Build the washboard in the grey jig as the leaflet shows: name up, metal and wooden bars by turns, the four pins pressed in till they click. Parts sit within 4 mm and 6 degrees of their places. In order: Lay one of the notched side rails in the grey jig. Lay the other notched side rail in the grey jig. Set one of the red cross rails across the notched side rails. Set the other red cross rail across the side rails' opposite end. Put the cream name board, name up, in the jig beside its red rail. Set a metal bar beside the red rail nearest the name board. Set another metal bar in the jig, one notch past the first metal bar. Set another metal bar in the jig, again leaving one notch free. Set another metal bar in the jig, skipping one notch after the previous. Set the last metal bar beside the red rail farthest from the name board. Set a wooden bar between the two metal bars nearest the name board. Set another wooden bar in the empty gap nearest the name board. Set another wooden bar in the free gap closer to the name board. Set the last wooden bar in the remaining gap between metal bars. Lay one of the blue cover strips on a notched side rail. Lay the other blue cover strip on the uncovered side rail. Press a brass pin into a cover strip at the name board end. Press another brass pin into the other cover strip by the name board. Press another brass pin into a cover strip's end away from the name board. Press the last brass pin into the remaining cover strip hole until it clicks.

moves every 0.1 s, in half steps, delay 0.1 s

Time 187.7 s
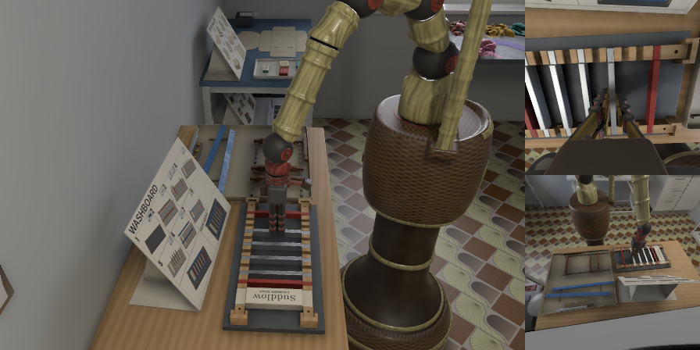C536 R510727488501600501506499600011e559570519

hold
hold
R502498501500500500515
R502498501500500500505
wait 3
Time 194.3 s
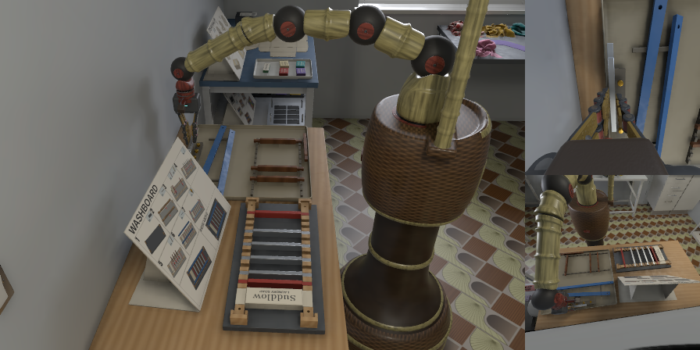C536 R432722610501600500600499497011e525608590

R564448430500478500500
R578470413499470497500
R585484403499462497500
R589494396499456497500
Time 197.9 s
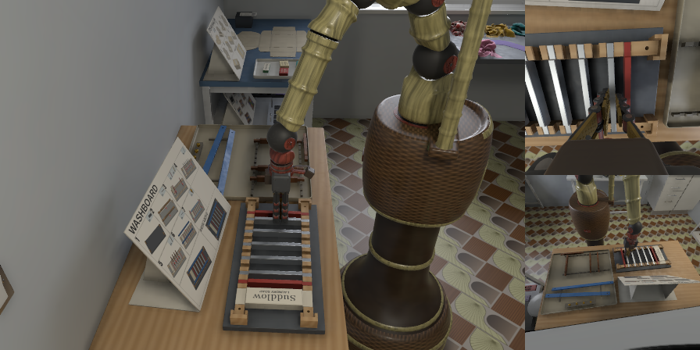C536 R513727501500600501506499600011e560566526

hold
R502496501
hold
hold
hold
R502496501500500500514
R502496501500500500505
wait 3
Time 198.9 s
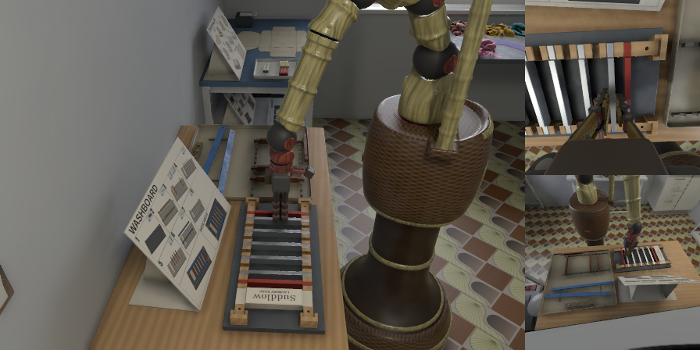C536 R513727501500600501506499600012e560566526

hold
hold
hold
R504478505
R504460515
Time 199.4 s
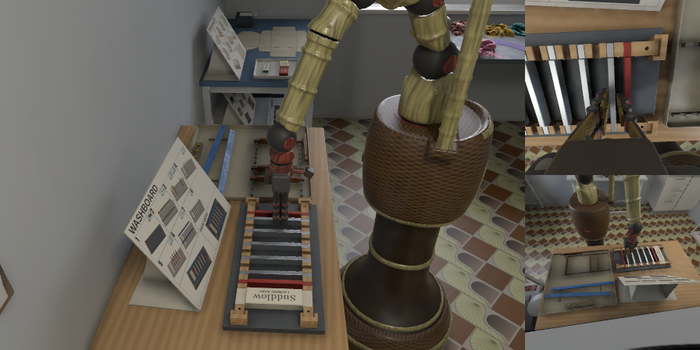C536 R513727501500600501506499600017e560566526

R503454545
R504466580
R501478609
R502488626500498500500
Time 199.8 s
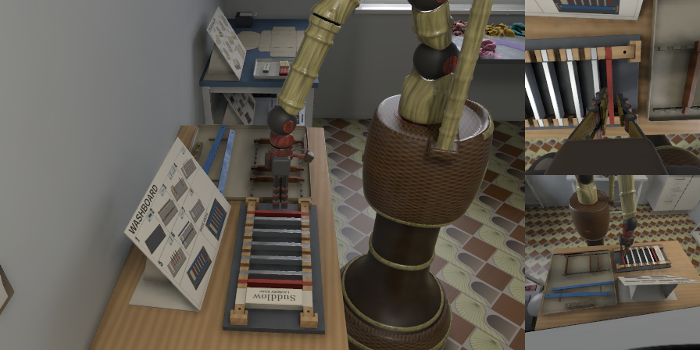C536 R513719513500600500506500600017e563560533

R502494634
R503498635
R503504632
R501510624
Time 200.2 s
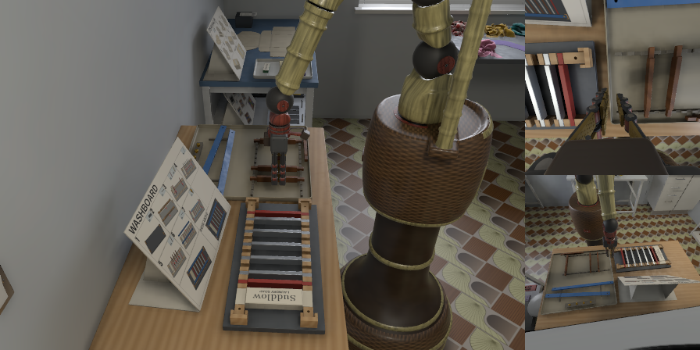C536 R513718541500600499505501600017e562556549

R502522600
R503534574
R503538543
R502534518503498499500
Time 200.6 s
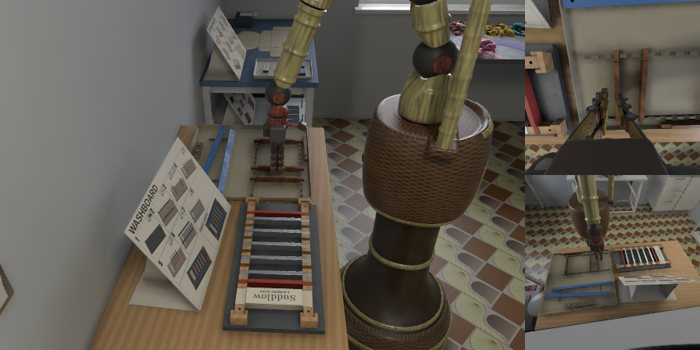C536 R513724560500600499505501600016e558559562

R502518504
hold
hold
hold
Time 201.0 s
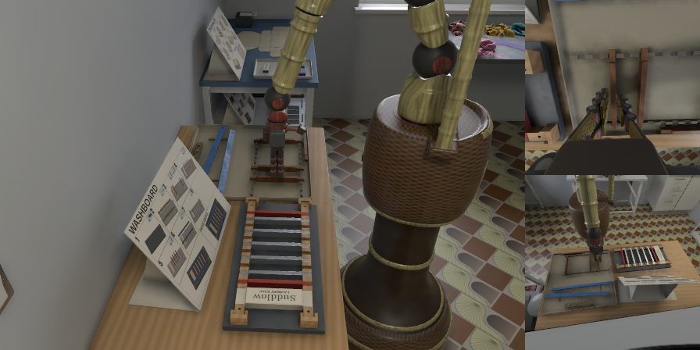C536 R513728561501600500504500600016e555562563

hold
R502506504
R502512504500502500500
R504516505
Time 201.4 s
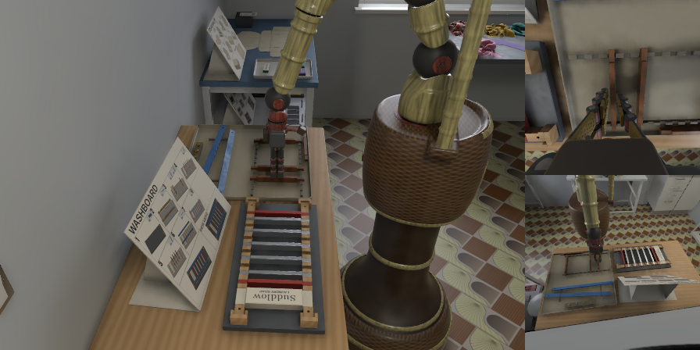C536 R513729561501600500504500600017e555563563

R503514502
R503510502
R502506501
hold
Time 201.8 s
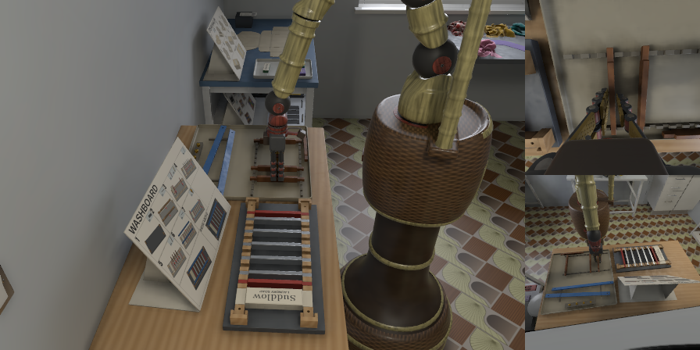C536 R513732562501600500505500600017e553565563

hold
R502496501502500501483
hold
hold
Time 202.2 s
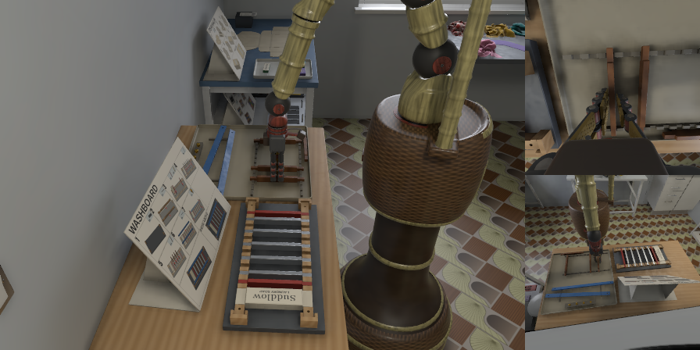C536 R513733562501600501505499600017e553566563

hold
hold
hold
hold
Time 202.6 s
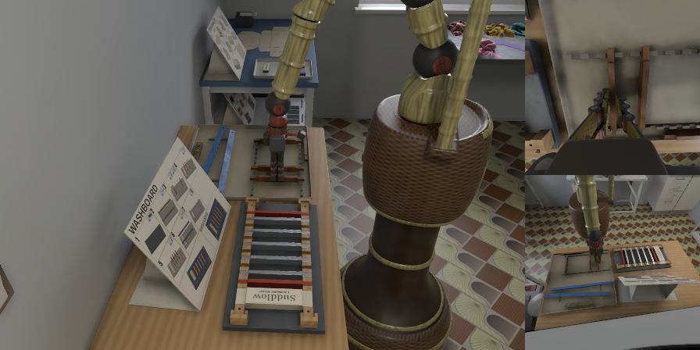C536 R513733562501600501505499600012e553566563

hold
hold
hold
R503474499
R504450498
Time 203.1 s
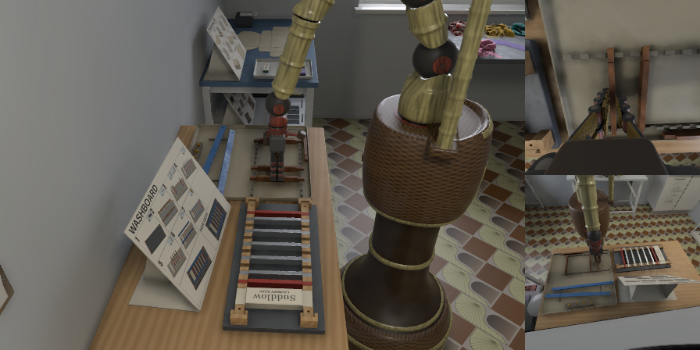C536 R513733562501600501505499600011e553566563

R502430487
R503424466498500499500
R496432427
R495450396
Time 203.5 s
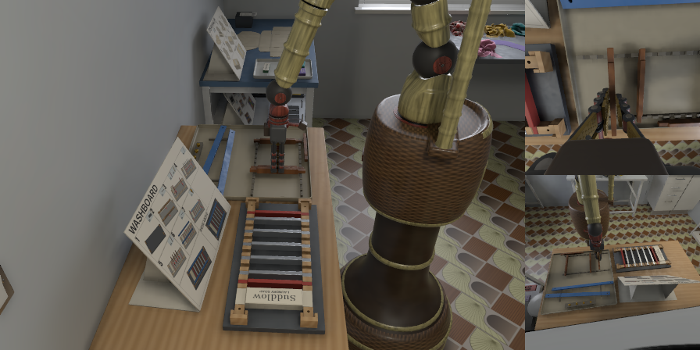C536 R513720558500600501505499600011e560556561

R493474375
R493488367
R495496367
R495496367
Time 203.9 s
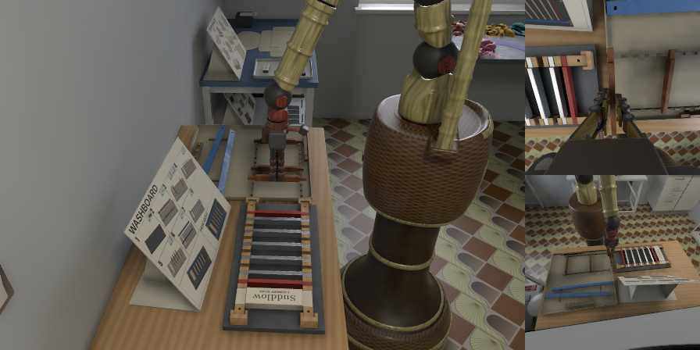C536 R511714533501600502505498600011e564554547

R497496368
R498496366
R495496367
R494498366
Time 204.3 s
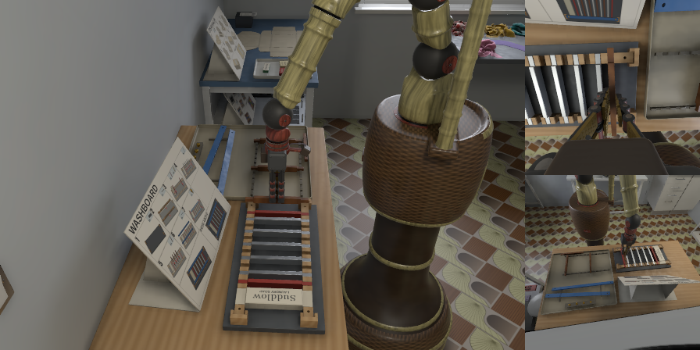C536 R510714505501600502505498600011e564558532

R495498367
R495498367
R497502372
R496508384
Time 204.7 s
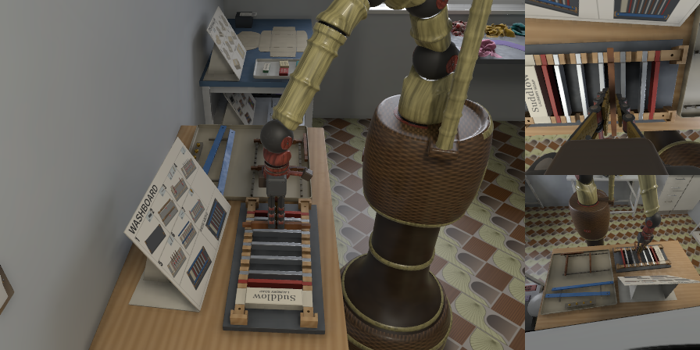C536 R509714477501600502505498600011e564564517

R496520406497502501500
R499530430
R501534460
R501530484
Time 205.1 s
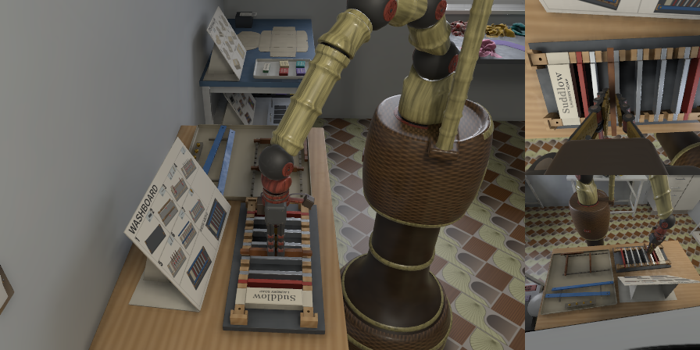C536 R508718456501600502506498600011e563574505

R503516499
R502502501
hold
hold
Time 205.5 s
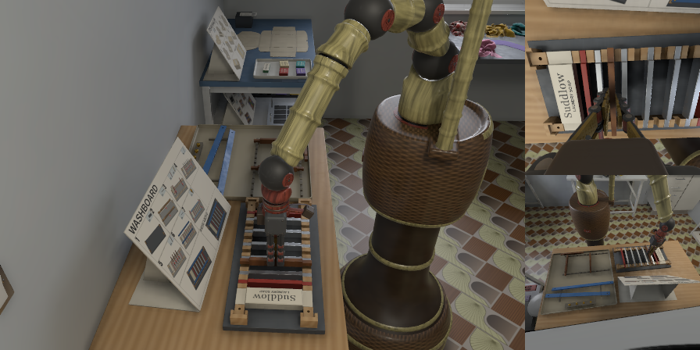C536 R508723454501600501506499600011e562577503

R502502501
R503508502
R503510502
R503512502
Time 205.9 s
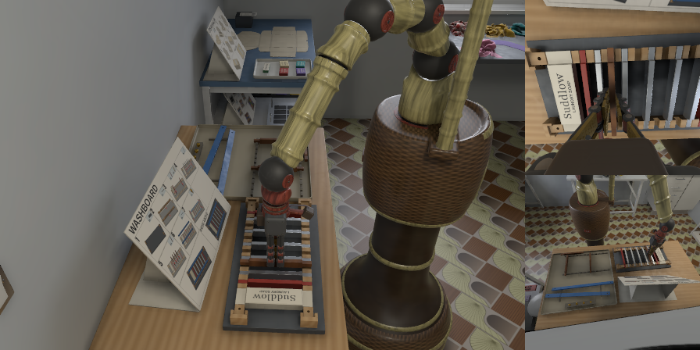C536 R508724454501600501506499600011e562578503

R502512501
R502512501
R502510501
R502506501
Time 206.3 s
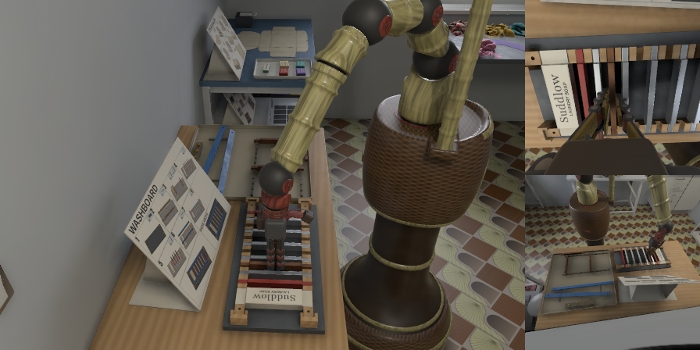C536 R508727454501600501506499600011e561580502

hold
hold
R503496502
hold
hold
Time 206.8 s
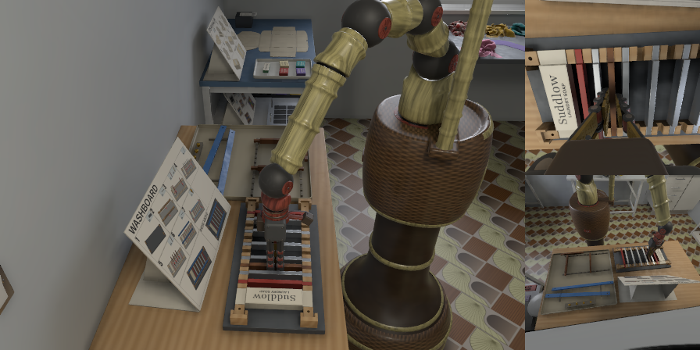C536 R508728454501600501506499600011e561581502

hold
R502496501500500500515
R502496501500500500503
hold
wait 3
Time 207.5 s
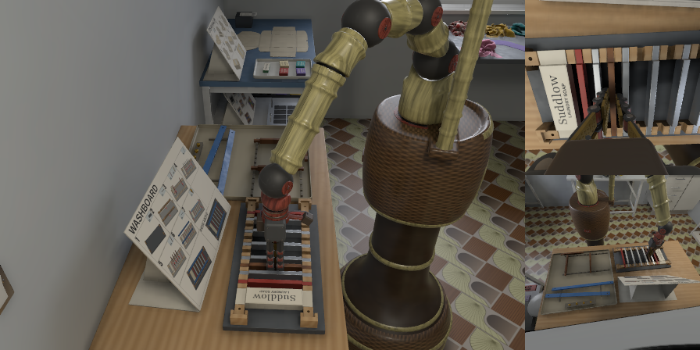C536 R507728454501600501506499600015e561581502

hold
hold
R503476502
R504456508500498500506
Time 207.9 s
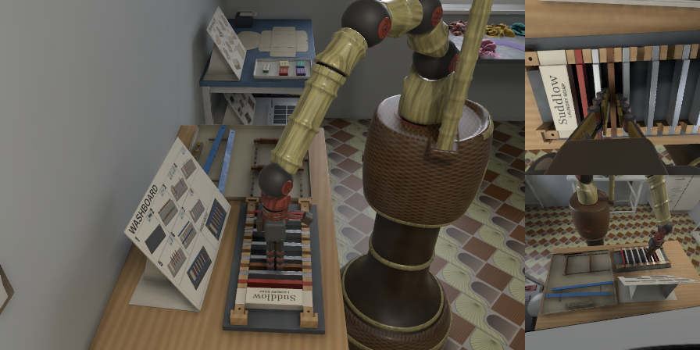C536 R508728454501600501506499600014e561581502

R504444529
R506448562
R506460595
R507476618
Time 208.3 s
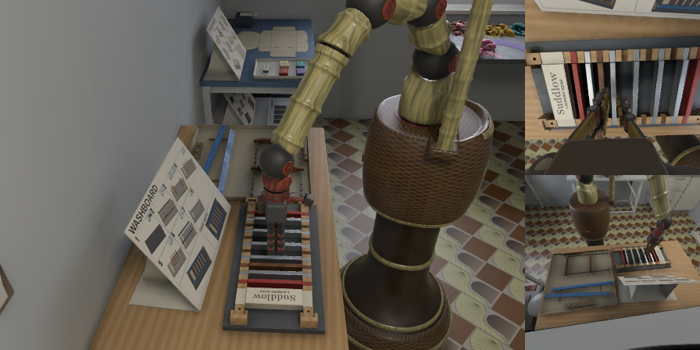C536 R508718463500600500505500600015e563572508

R510490629
R508496631502500501500
R508498631
R510498632
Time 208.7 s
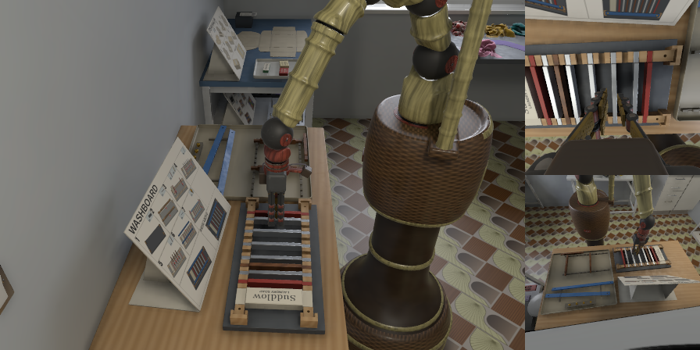C536 R509716490500600500505500600020e563563522

R510498632
R509498634
R507498633
R509498634
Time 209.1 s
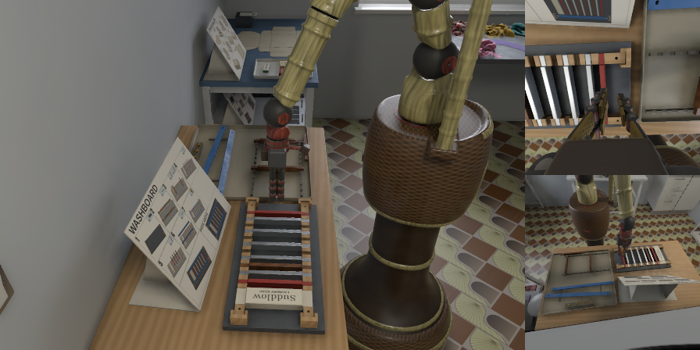C536 R511716518500600500505500600020e563558537

R509496634
R510498632
R508498631
R508500631
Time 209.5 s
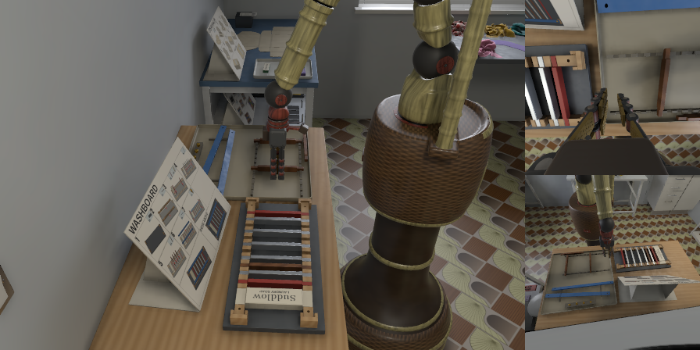C536 R512716546500600499505501600020e563555553

R506506627
R507518615
R506532588
R505542561
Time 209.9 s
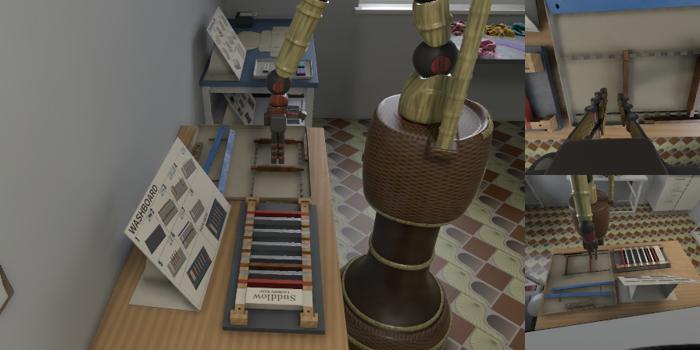C536 R514719571500600499505501600020e561555568

R502542533
R501534513
R499516504
hold
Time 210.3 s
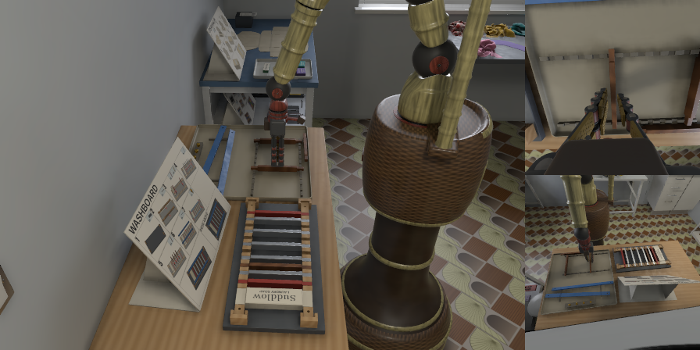C536 R514728577501600500505500600020e557562573

R503498502
hold
hold
hold
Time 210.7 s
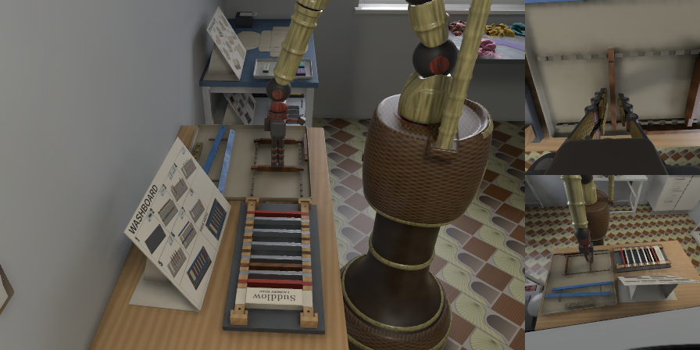C536 R514728577500600500505500600020e556562573

R502504501
R501510503500498500500
R501514503
R502514501
